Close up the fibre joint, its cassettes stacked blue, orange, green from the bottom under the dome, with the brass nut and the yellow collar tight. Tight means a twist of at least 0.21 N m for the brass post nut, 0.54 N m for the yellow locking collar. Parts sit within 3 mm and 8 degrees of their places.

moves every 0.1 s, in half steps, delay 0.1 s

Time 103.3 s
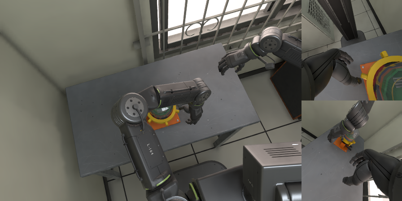C568 R566713363500600500401500488044t512511605i518568606m503568605r490568602l477570592e650682328 L522743328454585524446452569053t514492604i518427606m503427605r489426602l477426592e474662304

L492496637493394496500t499502500e536546525
L450496652493376494500e522548519
L411496641496370493500t499501500e498546508
L380496619498370491500
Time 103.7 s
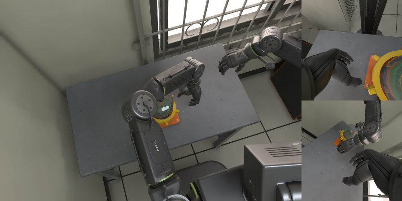C568 R567713363500600500401500488044t512511605i518568606m503568605r490568602l477570592e650682328 L520742347451587494417455534055t513494604i518427606m503427605r489426602l477426592e478668307

L357496586500368492500
L341494554503368490500e412514460
L333494514503368490500e384492433
L335494480507368492500e363478406
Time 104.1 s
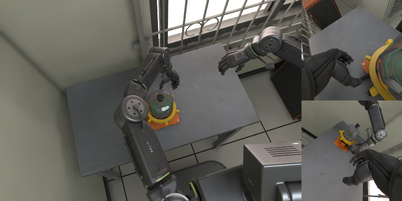C568 R566713363500600500401500488044t512511605i518568606m503568605r490568602l477570592e650682328 L496742360476589461417460461055t513494604i518427606m503427605r489426602l477426592e466673302

L348494442509368492500e349472373
L368494410510370495500e349478344
L398494383510370495500e361488318
L431494364510370495500e381506305
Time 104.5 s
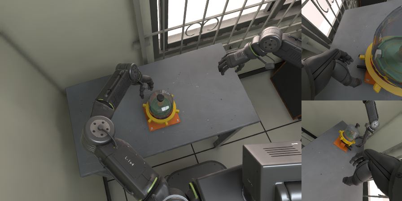C568 R566713363500600500401500488044t512511605i518568606m503568605r490568602l477570592e650682328 L474741349509591460464465413055t513494604i518427606m503427605r489426602l477426592e442668279

L476494389510398495500e421516348
L519494447506448495500e468518437
L546498513499508498500e511510528
L551502562493558502500e540514593
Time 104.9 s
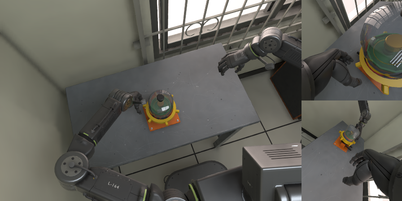C568 R566713362500600500401500488044t512511605i518568606m503568605r490568602l477570592e650682328 L472741336525592472502470405055t513494604i518427606m503427605r489426602l477426592e432670261

L553504584491590502500e560528624
L563502585491608502500e580532635
L579500573491614502500e595534633
L595502559493616504500e610528630
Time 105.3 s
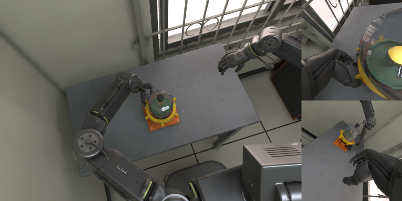C568 R566713363500600500401500488044t512511605i518568606m503568605r490568602l477570592e650682328 L482741350503590457452464420057t513496604i518427606m503427605r489426602l477426592e444674283

L607502539494614505500e613520612
L615502521498614506500t500497500e612510595
L618502496500614508500e611482578
L614502473500614508500e601468560
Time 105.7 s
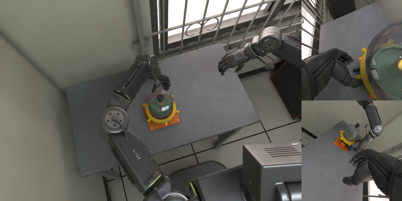C568 R566713363500600500401500488044t512511605i518568606m503568605r490568602l477570592e650682328 L498742355474589462415460465057t512496604i518427606m503427605r489426602l477426592e461676299

L608502450502614509500t501496501e589452544
L596502428504614509500e566458530
L580502411504614507500t501495501e540458512
L562502393506614508500
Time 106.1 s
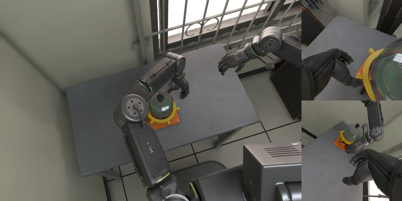C568 R566713363500600500401500488044t512511605i518568606m503568605r490568602l477570592e650682328 L512742348454587484411456515057t513496605i518427606m503427605r489426602l477426592e471670304

L538502382507614506500t500495500
L516502373507614504500
L513500398506588502500e487476488
L532500447502544501500e513490504
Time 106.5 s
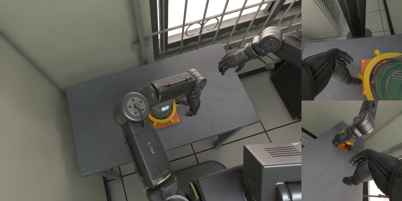C568 R566713363500600500401500488044t512511605i518568606m503568605r490568602l477570592e650682328 L519743330453585522443451566054t512493605i518427606m503427605r489426602l477426592e472663303

L539498517498486499500e538510519
L526498589492432498500t501498499e545530525
L490498635493396496500t500502500e531546522
L450496652493378494500t500503500e520552518
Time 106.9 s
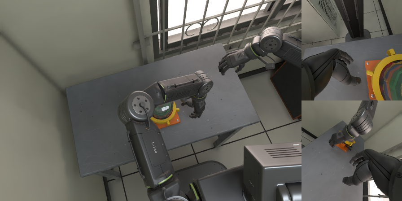C568 R567713363500600500401500488044t512511605i518568606m503568605r490568602l477570592e650682328 L524743338450586509430453554052t513491604i518427606m503427605r489426602l477426592e478666306

L411496641496370493500t500503500e494554507
L381496618496368491500t500502500e474544497
L357496586499368489500e442528477
L339496553503368490500e411518462
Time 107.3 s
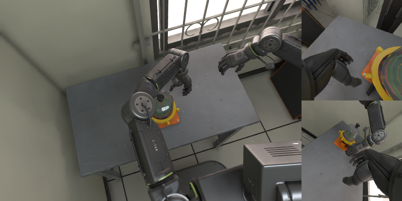C568 R566713363500600500401500488044t512511605i518568606m503568605r490568602l477570592e650682328 L509742357461588472409458495055t512494605i518427606m503427605r489426602l477426592e475673306

L333494516505366491500
L333494479507366492500
L346494441509368492500
L368494410510368493500e353470347
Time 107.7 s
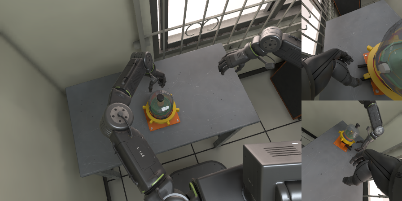C568 R566713363500600500401500488044t512511605i518568606m503568605r490568602l477570592e650682328 L483742357493590457436462433055t512495605i518427606m503427605r489426602l477426592e453671293

L398494383510370495500e364482321
L431494364511370497500e383500306
L476494389509398496500e424510353
L519494447506448495500
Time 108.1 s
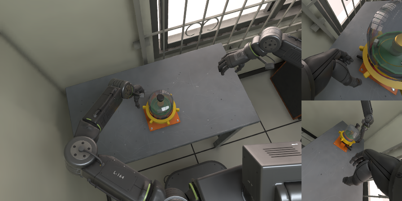C568 R566713363500600500401500488044t512511605i518568606m503568605r490568602l477570592e650682328 L470742340519592466489468406055t512495605i518427606m503427605r489426602l477426592e437669271

L546498513499508498500
L550502564492560500500
L557504585491594502500
L567502586491610502500
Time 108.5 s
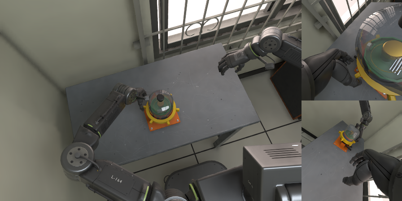C568 R566713363500600500401500488044t512511605i518568606m503568605r490568602l477570592e650682328 L477742344516591463479466408057t512496604i518427606m503427605r489426602l477426592e437671272

L583502574493616502500e599532639
L600502558493618504500t501497500e614524631
L612502538494618505500e617520613
L620502516496618507500t501496500e617508594
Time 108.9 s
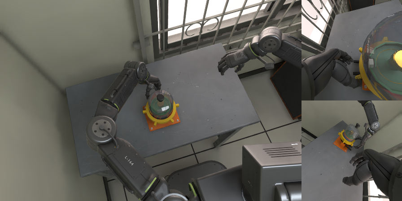C568 R566713363500600500401500488044t512511605i518568606m503568605r490568602l477570592e650681328 L490742354487589457428462442057t512497604i518427606m503427605r489426602l477426592e453676293

L621502491498618508500e610486573
L616502467502618509500t502496500e598468557
L608502444502616509500t502496500e578466539
L596502421504616509500t501496500e550470521
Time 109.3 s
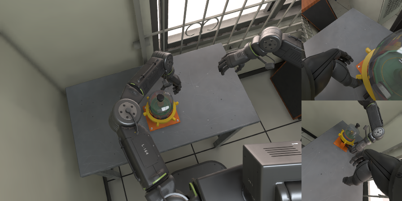C568 R566713363500600500401500488044t512511605i518568606m503568605r490568602l477570592e650682328 L508743352460588475409458498056t513495604i518427606m503427605r489426602l477426592e469672304

L576502403504616507500t501496500e530472511
L557502388507616506500e507470498
L534502376507616504500e499452489
L509502369508616502500e483442479
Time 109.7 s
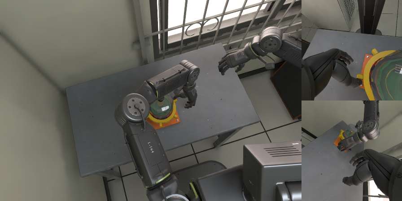C568 R566713363500600500401500488044t512511605i518568606m503568605r490568602l477570592e650682328 L519743337450586509428453551055t513494604i518427606m503427605r489426602l477426592e472667304

L481502370508616500500e467446470
L454500372506616500500t500497501e446456457
L449500396505596497500
L461500433502562499500
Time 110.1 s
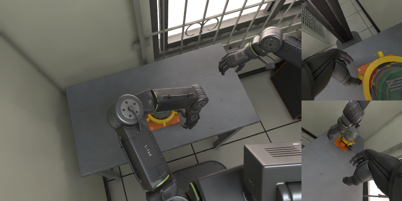C568 R567713363500600500401500488044t512511605i518568606m503568605r490568602l477570592e650682328 L515743318466585541472449582055t512494605i518427606m503427605r489426602l477426592e466658298

hold
hold
hold
Lt501498500
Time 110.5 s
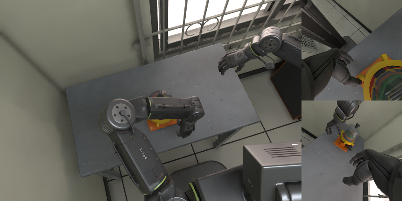C568 R566713363500600500401500488044t512511605i518568606m503568605r490568602l477570592e650682328 L513744315472585545483449584054t512494605i518427606m503427605r489426602l477426592e463658296

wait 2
L497500497
Lt502499499
hold
L497498497
hold
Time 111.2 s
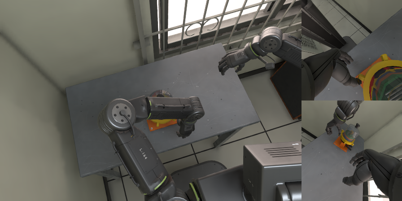C568 R566713363500600500401500488044t512511605i518568606m503568605r490568602l477570592e650682328 L512744315472585545483449584054t512493604i518427606m503427605r489426602l477426592e463658296

L497498497t502500500
hold
L503500497500498500500
L526500495500490500500
L553498505500474500500t502501501
L571498550496440501500e564518544
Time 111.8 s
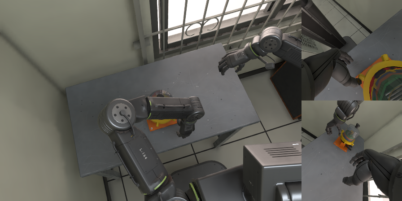C568 R566713363500600500401500488044t512511605i518568606m503568605r490568602l477570592e650682328 L514744315470585544480449584054t514494604i518427606m503427605r489426602l477426592e466658298

L570498603494406500500t499501501e575532549
L547498649492382500500t499500500e568544545
L514498668492372498500e552554536
L470496668493368496500e531554523
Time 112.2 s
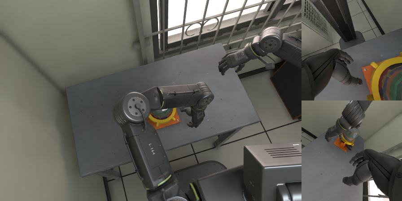C568 R567713363500600500401500488044t512511605i518568606m503568605r490568602l477570592e650682328 L523744330452586521442452566055t513495605i518427606m503427605r489426602l477426592e477664305

L434494658494366492500e511554513
L397494635496366491500e487546502
L369494608498366491500
L346494572501366490500
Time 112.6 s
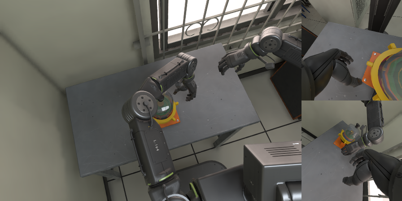C568 R566713363500600500401500488044t512511605i518568606m503568605r490568602l477570592e650682328 L514743354456587480410457511055t513494605i518427606m503427605r489426602l477426592e476672307

L331496537503366490500
L331496495507366492500
L337496459509366492500
L356494421510366495500
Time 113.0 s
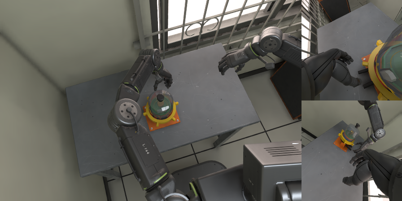C568 R566713363500600500401500488044t512511605i518568606m503568605r490568602l477570592e650682328 L489743359484589458425461446055t513494605i518427606m503427605r489426602l477426592e456672295

L381494393510366495500e356474327
L415494367510368495500e372496309
L450494355512368495500e394520299
L491494350511368499500e424538318
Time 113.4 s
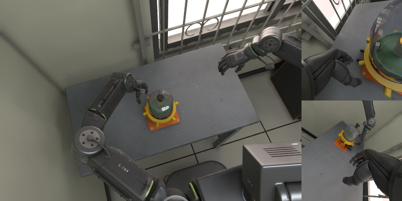C568 R566713363500600500401500488044t512511605i518568606m503568605r490568602l477570592e650682328 L471742342517592464482467407055t513494605i518427606m503427605r489426602l477426592e434669266

L522492365512376501500
L537492429508420500500
L537496500504474499500
L522500560496536499500
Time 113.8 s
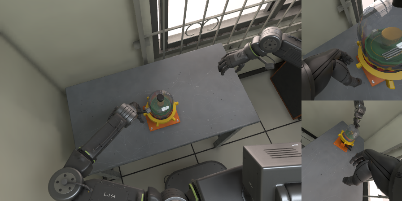C568 R566713363500600500401500488044t512511605i518568606m503568605r490568602l477570592e650681328 L473741325532593484536472411055t513494605i518427606m503427605r489426602l477426592e428673248

L507504590492580498500
L507502600490604497500
L519500601492614498500
L543498598494618500500e570522641
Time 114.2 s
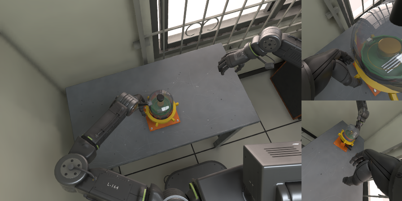C568 R566713363500600500401500488044t512511605i518568606m503568605r490568602l477570592e650681328 L475742338524592469501468405057t513496605i518427606m503427605r489426602l477426592e434673266

L565500592494618500500t499498500e588526644
L586502577493618502500e605524643
L599502560494618505500t499497500e614522631
L613502535496618507500e617516613
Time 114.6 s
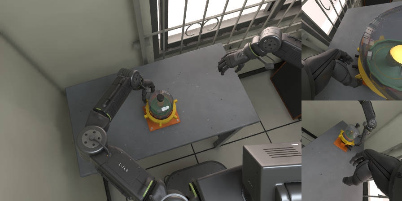C568 R566713363500600500401500488044t512511605i518568606m503568605r490568602l477570592e650681328 L484742352499590456443463426057t513496604i518427606m503427605r489426602l477426592e449677289

L619502512498618508500t499496500e618498596
L620502487498618508500e611478576
L616502465500618508500t500496500e600462558
L605502439502618509500e577454537
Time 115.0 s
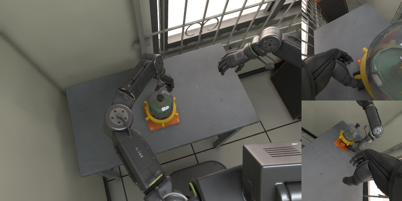C568 R566713363500600500401500488044t512511605i518568606m503568605r490568602l477570592e650682328 L502743354468588466412459477056t512496604i518427606m503427605r489426602l477426592e466674302

L590502420504616509500t501496500e551458519
L568502409504608507500e529466508
L549502408505596506500e514474502
L530502411505584504500e499478496
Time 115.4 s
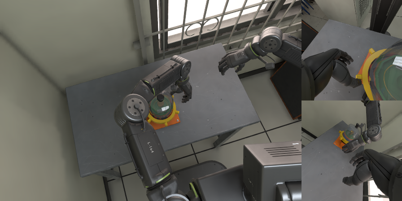C568 R566713363500600500401500488044t512511605i518568606m503568605r490568602l477570592e650682328 L516743343450587495417454533055t512495604i518427606m503427605r489426602l477426592e473668305

L518500418504574501500e492478491
L507500425504564501500t501497500
L499500431504556501500
L495500438504550501500t504493501
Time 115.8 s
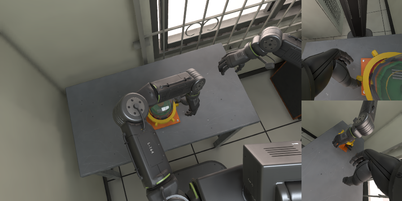C568 R566713363500600500401500488044t512511605i518568606m503568605r490568602l477570592e650682328 L519744332452586518438452562059t509498604i518427606m503427605r489426602l477426592e471664303

L491498443502542501500t506491501
L494498457502528501500t507489501
Lt509486501
Lt510484501
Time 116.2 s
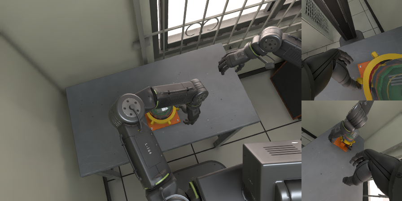C568 R566713363500600500401500488044t512511605i518568606m503568605r490568602l477570592e650682328 L518744326457585530454451574062t507502604i518427606m503427605r489426602l477426592e469663302

L499496487500500500500t511483501
Lt511482501
Lt512480500
L499498489t512479500
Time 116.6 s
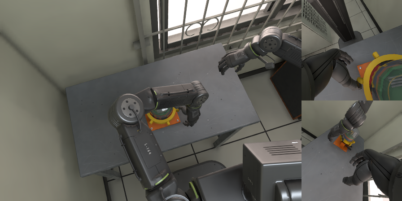C568 R566713363500600500401500488044t512511605i518568606m503568605r490568602l477570592e650682328 L518744325458585530455451575062t508502604i518427606m503427605r489426602l477426592e469663301

L498498487502500501500t513478499
L497498482502502499500t513477499
L496498478502506499500t514476499
L495498476502508499500t514475498
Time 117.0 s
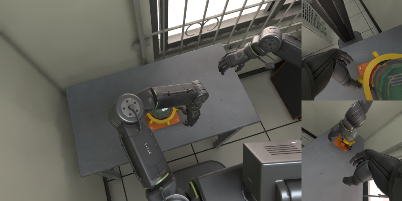C568 R566713364500600500401500488044t512511605i518568606m503568605r490568602l477570592e650682328 L518744325458586531457452576061t509500604i518427606m503427605r489426602l477426592e468663301

L495498474t515474498
L496498476502502501500t516472498
L496498476t517471497
Lt518470497
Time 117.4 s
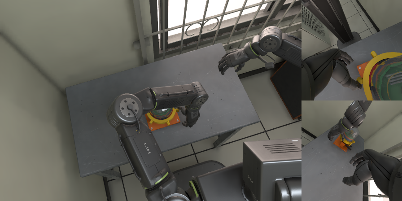C568 R567713364500600500401500488044t512511605i518568606m503568605r490568602l477570592e650682328 L517744325460586533460452578062t508501604i518427606m503427605r489426602l477426592e468663301

Lt518468496
Lt519467495
L503498484502490499500t519466495
L530494513500466500500t520466495e530504517
L556486545498438499500e556512531
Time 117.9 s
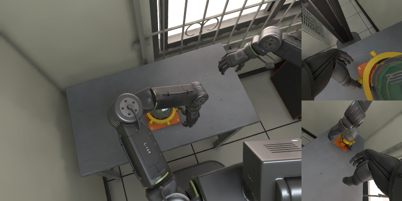C568 R567713364500600500401500488044t512511605i518568606m503568605r490568602l477570592e650682328 L517744325460586532460452578061t509500604i518427606m503427605r489426602l477426592e469663301

L561466572496420493500t518467494e550512527
L547446589495414482500e529514517
L517430615495414474500t500494499e507514506
L485428637497412468500t490519505e497520503
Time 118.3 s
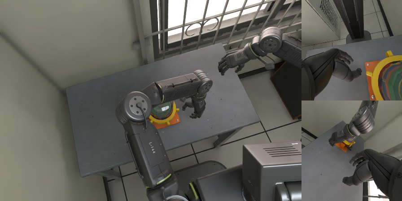C568 R567713362500600500401500488044t512511605i518568606m503568605r490568602l477570592e650682328 L526738335454588512430457557029t528469599i518427606m503427605r489426602l477426592e475665305

L453428647501414467500t488525506e492518500
L426430641505418468500t488520503e489518501
L399434625508424471500
L378436606512428474500
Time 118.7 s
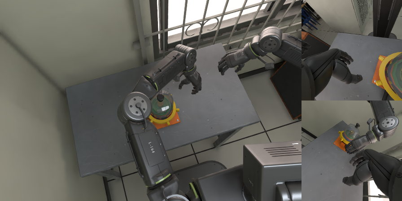C568 R566713363500600500401500488044t512511605i518568606m503568605r490568602l477570592e650682328 L520728358470595493406472519053t515492605i518427606m503427605r489426602l477426592e474667305

L356440581513430477500
L342444558514432479500e436500469
L331446530514436481500e419494450
L330448503515440484500e405488431
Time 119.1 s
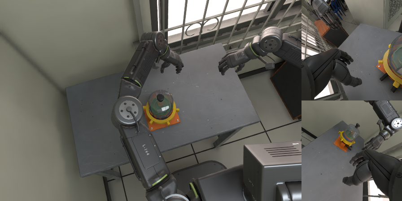C568 R566713363500600500401500488044t512511605i518568606m503568605r490568602l477570592e650682328 L502719370485598490403483485055t513494605i518427606m503427605r489426602l477426592e467668302

L337450474517442486500e393482411
L347454452516446488500e391484394
L375462441513454489500e405490396
L406470444510466493500e430492411
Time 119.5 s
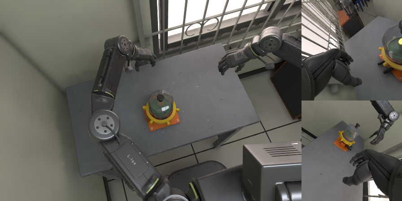C568 R566713363500600500401500488044t512511605i518568606m503568605r490568602l477570592e650682328 L476712369495600496412494453055t513494605i518427606m503427605r489426602l477426592e450665288

L445480461506480495500
L473490478503490497500
L492496491
hold
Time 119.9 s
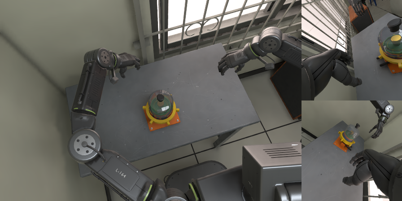C568 R566713363500600500401500488044t512511605i518568606m503568605r490568602l477570592e650682328 L463708362500600500420500440055t513494605i518427606m503427605r489426602l477426592e441664276

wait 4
L502498499
hold
hold
hold
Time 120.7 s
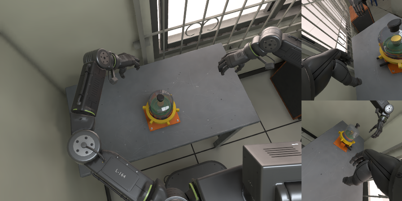C568 R566713363500600500401500488044t512511605i518568606m503568605r490568602l477570592e650682328 L463708362500600500420500440055t513494605i518427606m503427605r489426602l477426592e441664276

hold
hold
hold
hold
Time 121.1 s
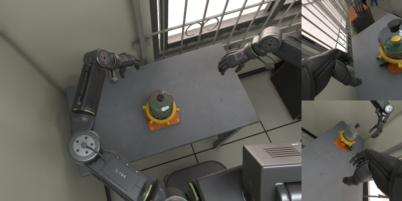C568 R566713363500600500401500488044t512511605i518568606m503568605r490568602l477570592e650682328 L463708362500600500420500440055t513494605i518427606m503427605r489426602l477426592e441664276

hold
hold
hold
hold
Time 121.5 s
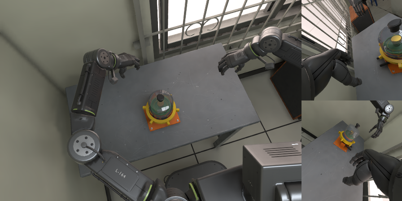C568 R566713363500600500401500488044t512511605i518568606m503568605r490568602l477570592e650682328 L463708362500600500420500440055t513494605i518427606m503427605r489426602l477426592e441664276

done
